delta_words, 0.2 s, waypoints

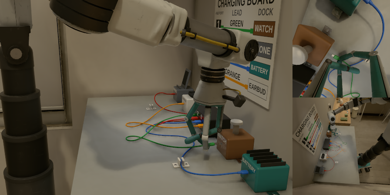R 157 354 720, -3 100 4, -98 -2 -21, 31, tips 0 53 154, 5 -2 168, -6 -3 168. Base. Camera 362, 0 27 96, 100 0 0

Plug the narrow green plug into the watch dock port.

R right 6 up 1 away 2 tipaway 1 tipleft 4 open 5t500499501i486499493m516499491 B500500500
